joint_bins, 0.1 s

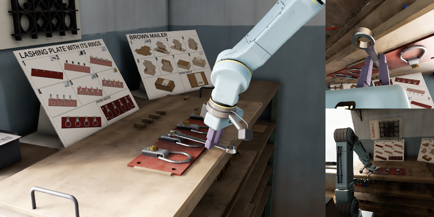R joints -3 16 1 122 -25 31 30, 508 3 866, 28 -11 -95, 34 94 -1, 16. Torso joints 374. Base. Camera 256 816 1187, 41 -87 -26, -91 -42 -2

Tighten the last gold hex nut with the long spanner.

128 126 128 131 128 127 128 0 128 128 128 128
